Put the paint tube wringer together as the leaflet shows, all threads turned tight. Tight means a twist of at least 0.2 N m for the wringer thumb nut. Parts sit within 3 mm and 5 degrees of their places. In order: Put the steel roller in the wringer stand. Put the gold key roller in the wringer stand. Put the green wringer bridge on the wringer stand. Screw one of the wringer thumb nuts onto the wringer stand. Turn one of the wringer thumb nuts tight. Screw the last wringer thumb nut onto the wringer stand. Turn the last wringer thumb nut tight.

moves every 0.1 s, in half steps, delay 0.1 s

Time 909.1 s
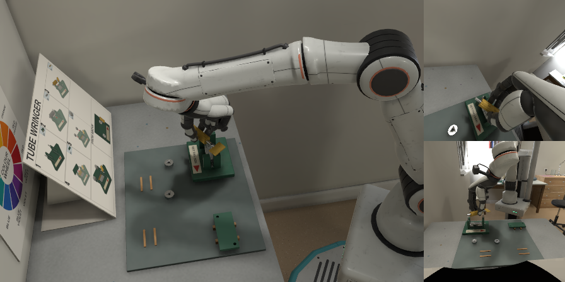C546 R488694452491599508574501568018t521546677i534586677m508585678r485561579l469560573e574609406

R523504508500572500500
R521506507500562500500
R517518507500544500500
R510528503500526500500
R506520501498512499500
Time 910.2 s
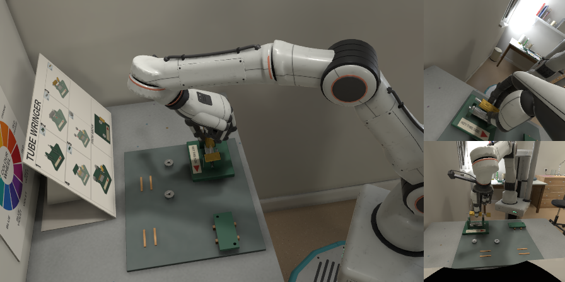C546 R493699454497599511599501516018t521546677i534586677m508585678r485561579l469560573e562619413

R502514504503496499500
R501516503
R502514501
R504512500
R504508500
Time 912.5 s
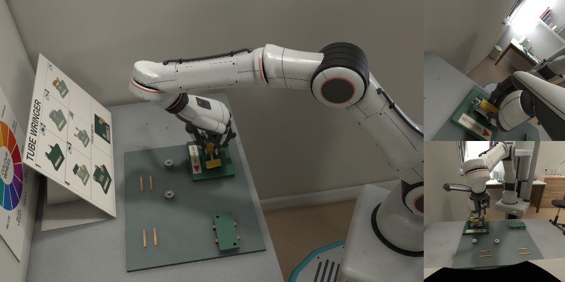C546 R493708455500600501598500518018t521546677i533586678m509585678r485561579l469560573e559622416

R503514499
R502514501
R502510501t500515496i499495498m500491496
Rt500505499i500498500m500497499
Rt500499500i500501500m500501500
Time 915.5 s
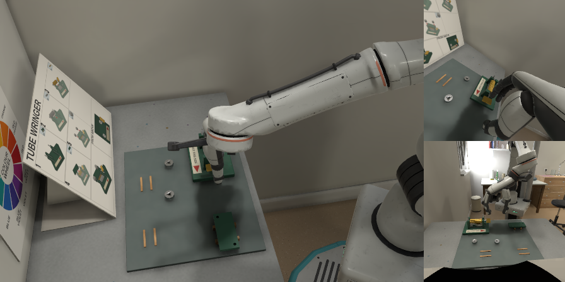C546 R498699425500600500486500599063t521525677i534609678m509609678r486557594l470556585e602599399

R512518451499426502500
R512518451499426502500
R513518452497426501500
R513516452497426501500
R511516453496428502500
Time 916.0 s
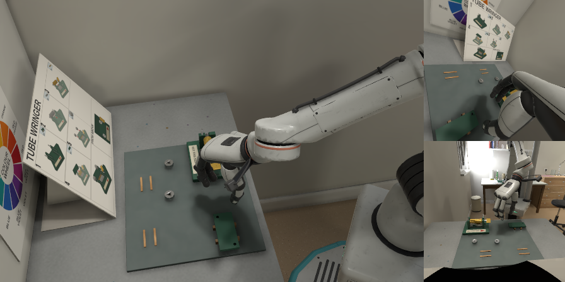C546 R501705411501600501425500566063t521525677i534609678m509609678r486557594l470556585e621597400

R509514461496440502500
R507512472497452501500
R507510476497458501500
R504508477497460501500
R505508480497464501500
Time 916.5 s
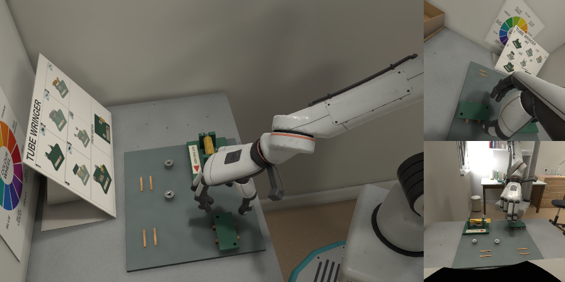C546 R503708401500600502402500520063t521525677i534609678m509609678r486557594l470556585e628598400

R505508480497468501500
R505508480497468501500
R504508481496470500500
R503506483496472500500
R502502489497482501500
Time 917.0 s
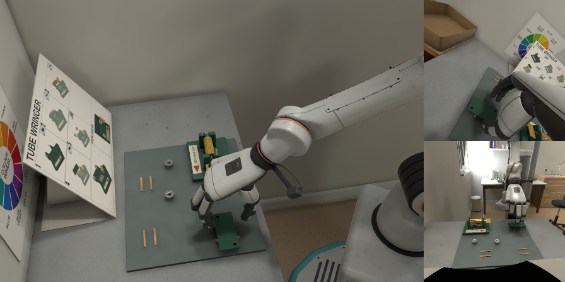C546 R504711396500600501401500488063t521525677i534609678m509609678r486557594l470556585e627598400

hold
hold
hold
hold
hold
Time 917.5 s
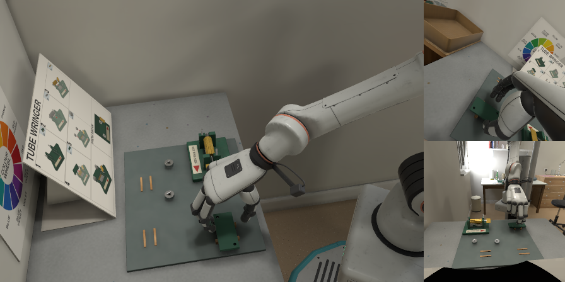C546 R504711395499600500401500483063t521525677i534609678m509609678r486557594l470556585e627597399

R498512499
R497526498498502499500
R498532499
R500526500
R502522501
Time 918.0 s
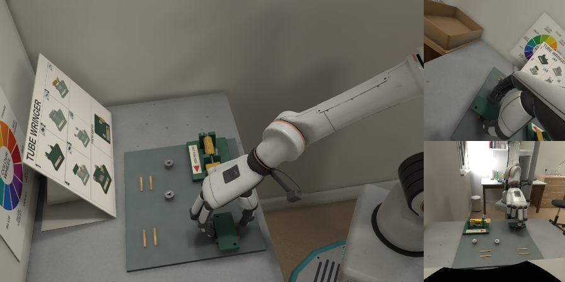C546 R503717394500600500401500484063t521525677i534609678m509609678r486557594l470556585e623597400

R502520501
R502518501
R500514500t500505500i500497500m500497500
R496508500t500507500i500495500m500495500
R491502499i500495500m500495500
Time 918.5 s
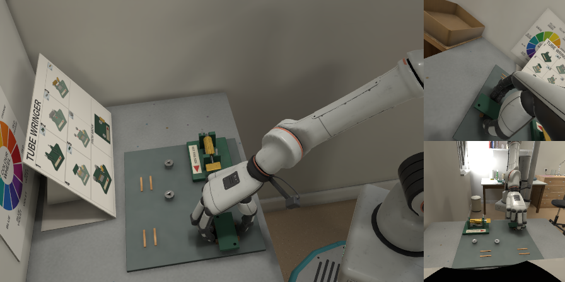C546 R503722394500600500401500484059t521527677i534607678m509607678r486557594l470556585e619597400

Rt500505500i500495500m500495500
R498498499t500500499i500495500m500495500
R500498500i500495500m500495500
Rt500499500i499500500m500495500
Rt500499500i500501500m500494500
Rt500503500i500498500m500498499l500500499
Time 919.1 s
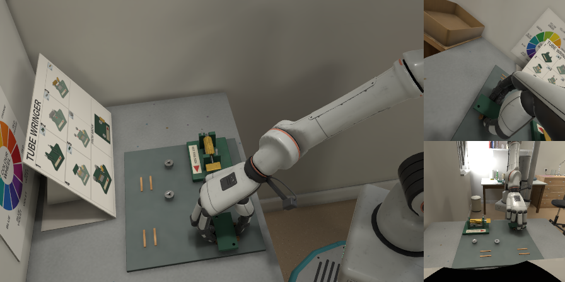C546 R502722394500600500401500484049t521530677i534601678m509598678r486557594l470556585e617597400

Rt501512498i499493499m499495498r500500497l500500497
Rt502522496i499488498m499491496r500500496l501500496
Rt502523495i499488497m499488496r500500496l501501496
Rt501523495i499487497m499486496r500500496l501501496
R501486503i499487497r500500496l501501497
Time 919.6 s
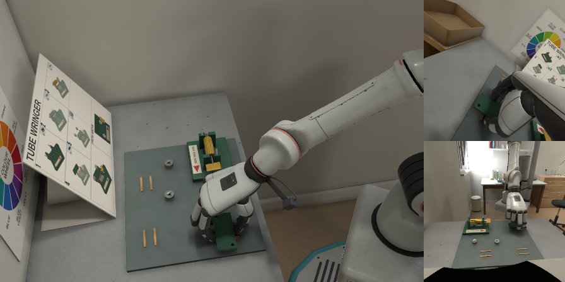C546 R502722394500600500401500484043t522534676i534598678m509597678r486557589l470557580e617597400

R501464505r500501496l500501497
R498446520t501524494m500487495r500501496l500501497
R495440541
R491438564i498488497r499501496l500501497
R488438581
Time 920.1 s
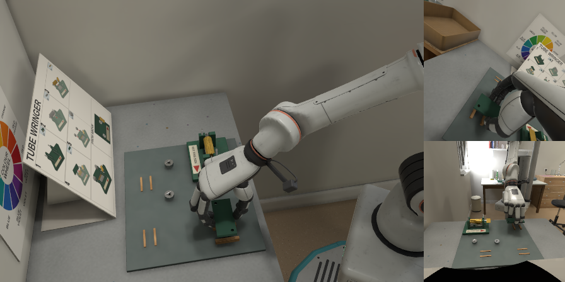C546 R501711400500600500401500484042t521533676i534597678m509596678r486558583l470558576e622597399

R486442589r499501497l500501497
R485446595r500502498
R484454599
R485464602
R484476604
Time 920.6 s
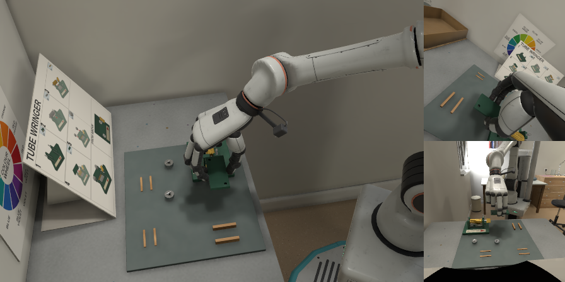C546 R497697425500600499401499484042t521533676i533597678m509596678r486560580l469559572e620597399

R484486604
R485496602
R486502593
R489510575
R495520545
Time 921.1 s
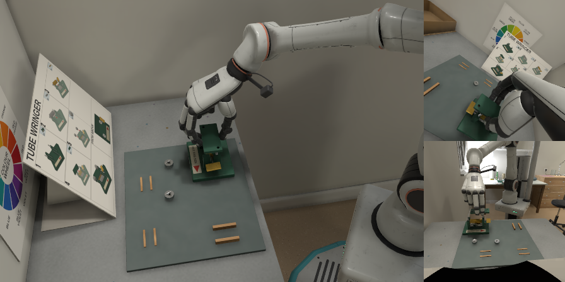C546 R493696452500600499401500484042t521533676i533597678m509596678r486560580l469559572e607598407

R499520522
R500510507
hold
hold
hold
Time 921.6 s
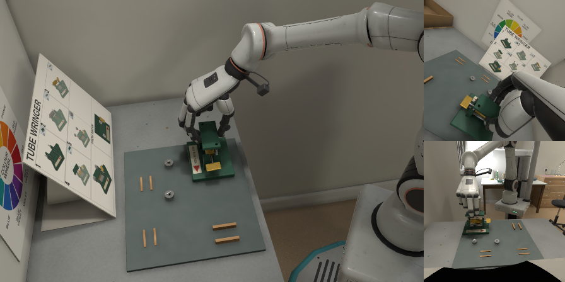C546 R492699457500600500401500484042t521533676i533597678m509596678r486560580l469559572e603599411

hold
R500500496503498499500
R500502496504496498500
R499506497
R500506500
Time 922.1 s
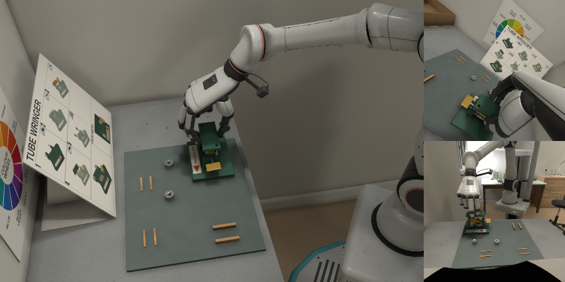C546 R492700456501600501402501482042t521533676i533597678m509596678r486560580l469559572e603599411

R503506499
R503506499
R503506499t500524494r499501499
R502504501
hold
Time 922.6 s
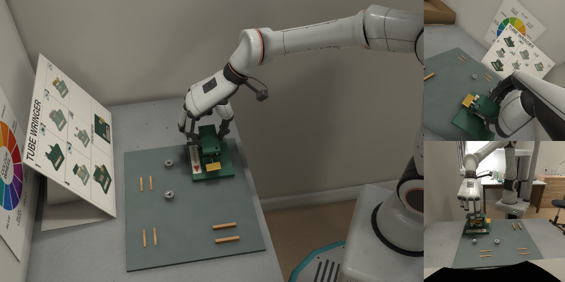C546 R492703456501600501402502482042t521533676i533597678m509597678r486560579l469559572e602599412

hold
R501496498
hold
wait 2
R503508499
R503518499
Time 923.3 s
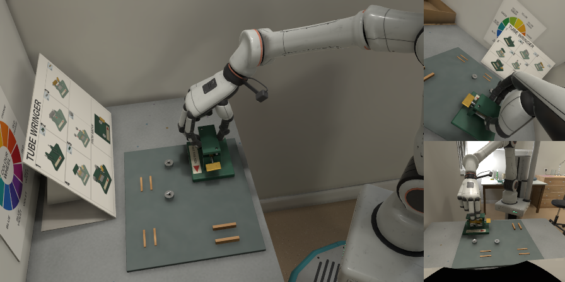C546 R492703456501600501402501482042t520533676i533597678m509597678r485561579l469559572e602600412

R502518501
R502510501t501518496i499491498m500491497
R503504499t500506499i500497499m500497499
Rt500499500i500501500m500501500
Rt500499500m500501500
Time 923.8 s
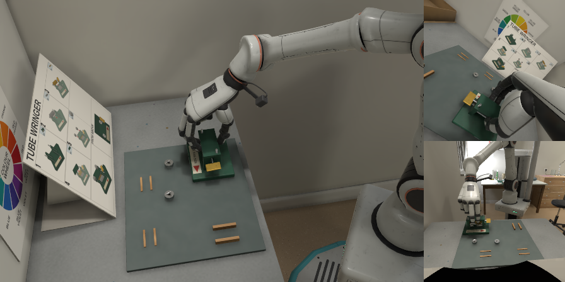C546 R492707456501600501402501482044t520532677i534597678m509597678r485561579l469559572e600600413

Rt500499500i500502500m500502500
Rt500498500i500502500m500502500
Rt500495500i500506500m500507500r500499502l500499502
Rt501492500i500509500m500509500r501496504
Rt501495500r500498508l501497507
Rr500499506l501499504
R500494500r500500504l501498507
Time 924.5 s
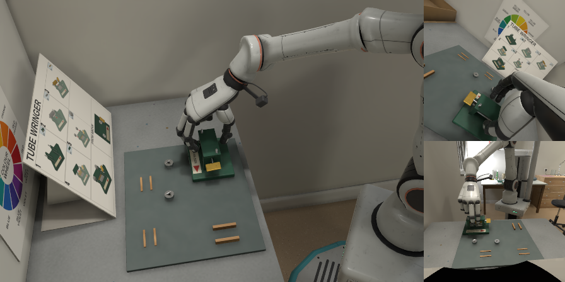C546 R492707456501600501402501482063t521524677i534607678m509608678r486557584l469557575e600600412

R502476501r500500503l501499506
R500456500t500503500i500498500m500498500r500500507l501499506
R496444500500496500500t500505500i500499500m500497499r500500505l501500502
R488444497500490500500t500502500i500499500m500497500r500500503l500500501
R481464496500486500500t500504500i500495500m500496500
